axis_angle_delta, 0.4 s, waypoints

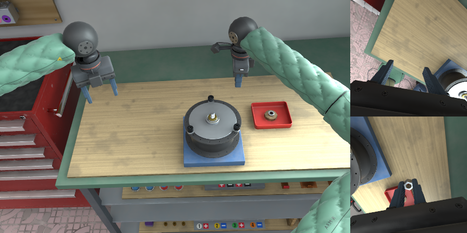R 831 -453 138, 0 0 -100, 98 -19 0, 18. L 740 -3 249, 0 0 -100, 23 -97 0, 70. Camera 57 -214 930, 64 0 -77, -10 -99 -8

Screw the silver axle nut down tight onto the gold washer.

right position: -7.2 5.5 6.0; rotation: -0.01 0.00 1.00 42.2; gripper: 0.0
left position: 0.0 0.0 0.0
